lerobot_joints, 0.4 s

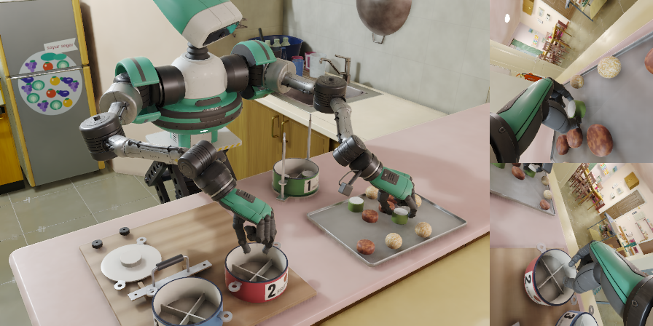R joints 91 38 -74 61 93 -58 -33, 693 -207 103, 18 -5 -98, 65 75 8, 12, tips 15 27 125, 15 66 125, 6 43 74, -10 40 66, -22 39 60. L joints 92 20 -92 58 38 -85 63, 690 233 35, -5 40 -91, -88 -45 -14, 22, tips 15 -21 124, 15 -73 125, 6 -43 73, -10 -40 65, -21 -39 59. Torso joints 259. Base. Camera 1362 -645 701, -76 47 -45, 53 85 -1
{"right_j1.pos": 90.9, "right_j2.pos": 38.2, "right_j3.pos": -74.3, "right_j4.pos": 61.3, "right_j5.pos": 92.7, "right_j6.pos": -57.9, "right_j7.pos": -32.7, "right_grip.pos": 13, "right_thumb_x.pos": 14.7, "right_thumb_y.pos": 27.3, "right_thumb_z.pos": 124.7, "right_index_x.pos": 15.2, "right_index_y.pos": 65.9, "right_index_z.pos": 125.2, "right_middle_x.pos": 6.1, "right_middle_y.pos": 43.3, "right_middle_z.pos": 74.1, "right_ring_x.pos": -10.1, "right_ring_y.pos": 39.9, "right_ring_z.pos": 66.0, "right_little_x.pos": -21.6, "right_little_y.pos": 39.0, "right_little_z.pos": 59.8, "left_j1.pos": 91.9, "left_j2.pos": 20.4, "left_j3.pos": -92.3, "left_j4.pos": 57.8, "left_j5.pos": 38.4, "left_j6.pos": -84.9, "left_j7.pos": 63.0, "left_grip.pos": 23, "left_thumb_x.pos": 14.7, "left_thumb_y.pos": -20.7, "left_thumb_z.pos": 124.2, "left_index_x.pos": 14.8, "left_index_y.pos": -72.9, "left_index_z.pos": 125.1, "left_middle_x.pos": 6.4, "left_middle_y.pos": -43.2, "left_middle_z.pos": 73.0, "left_ring_x.pos": -9.9, "left_ring_y.pos": -40.1, "left_ring_z.pos": 64.8, "left_little_x.pos": -21.3, "left_little_y.pos": -39.2, "left_little_z.pos": 58.6, "t1.pos": 259.1, "forward.pos": 0.0, "left.pos": 0.0, "turn_left.pos": 0.0}

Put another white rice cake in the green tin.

{"right_j1.pos": 90.9, "right_j2.pos": 38.1, "right_j3.pos": -74.3, "right_j4.pos": 61.3, "right_j5.pos": 92.8, "right_j6.pos": -57.9, "right_j7.pos": -32.7, "right_grip.pos": 13, "right_thumb_x.pos": 14.8, "right_thumb_y.pos": 27.4, "right_thumb_z.pos": 124.7, "right_index_x.pos": 15.3, "right_index_y.pos": 66.4, "right_index_z.pos": 126.0, "right_middle_x.pos": 6.0, "right_middle_y.pos": 43.4, "right_middle_z.pos": 74.7, "right_ring_x.pos": -10.2, "right_ring_y.pos": 40.0, "right_ring_z.pos": 66.5, "right_little_x.pos": -21.1, "right_little_y.pos": 39.0, "right_little_z.pos": 60.2, "left_j1.pos": 98.2, "left_j2.pos": 21.3, "left_j3.pos": -91.1, "left_j4.pos": 66.3, "left_j5.pos": 42.7, "left_j6.pos": -101.2, "left_j7.pos": 69.5, "left_grip.pos": 7, "left_thumb_x.pos": 15.7, "left_thumb_y.pos": -25.8, "left_thumb_z.pos": 123.6, "left_index_x.pos": 15.7, "left_index_y.pos": -68.4, "left_index_z.pos": 124.6, "left_middle_x.pos": 6.4, "left_middle_y.pos": -43.2, "left_middle_z.pos": 69.8, "left_ring_x.pos": -9.9, "left_ring_y.pos": -41.1, "left_ring_z.pos": 62.8, "left_little_x.pos": -21.1, "left_little_y.pos": -39.1, "left_little_z.pos": 57.1, "t1.pos": 259.5, "forward.pos": 0.1, "left.pos": -0.1, "turn_left.pos": 0.0}
